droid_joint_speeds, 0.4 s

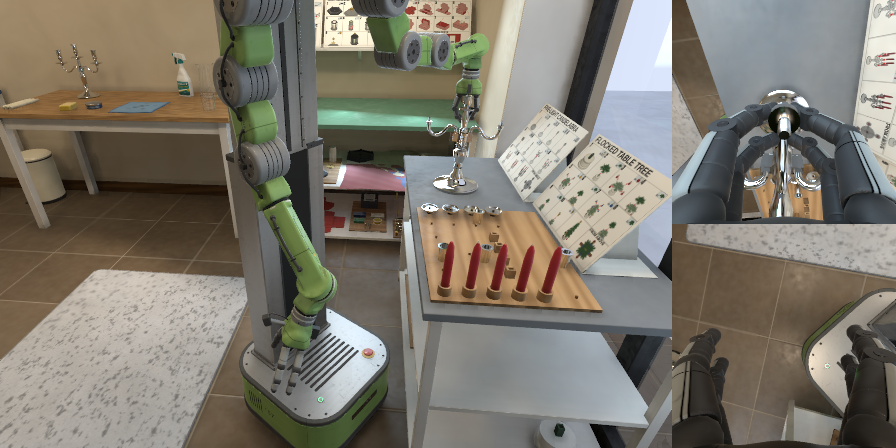R joints 3 -18 16 41 137 63 41, 170 -288 571, -20 -34 -92, -75 66 -8, 126, tips 18 -74 147, 18 74 147, -18 74 147, -18 -74 147. L joints 88 33 40 20 36 -113 155, 94 773 964, -1 2 -100, 90 44 0, 5, tips 19 10 146, 18 -11 146, -18 -11 146, -18 10 147. Torso joints 803. Base. Camera 742 -732 1379, -57 66 -49, 76 65 -1

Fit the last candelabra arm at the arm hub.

[0.00, 0.00, 0.00, 0.00, 0.00, 0.00, 0.00, 0.00, 0.000, 0.000, 0.000, 0.000, 0.000, 0.000, 0.000, 0.000, 0.000, 0.000, 0.000, 0.000, 0.00, 0.00, -0.05, 0.01, -0.04, 0.07, -0.03, 1.00, 0.000, 0.000, 0.000, 0.000, 0.000, 0.000, 0.000, 0.000, 0.000, 0.000, 0.000, 0.000, 0.000, 0.000, 0.000, 0.000]
